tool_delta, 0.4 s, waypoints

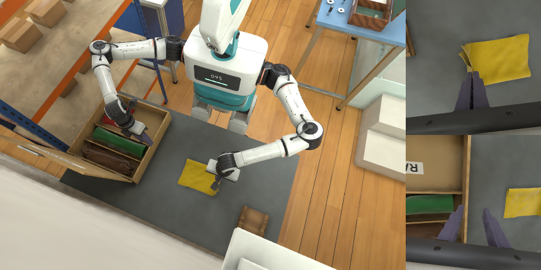R -283 1020 424, 22 97 -9, 86 -24 -45, 43. L 50 1085 265, -8 100 3, -93 -9 35, 2. Base. Camera 1983, -2 91 41, 100 2 0

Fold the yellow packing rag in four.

R500500500 L501526480502500500498 B500500500
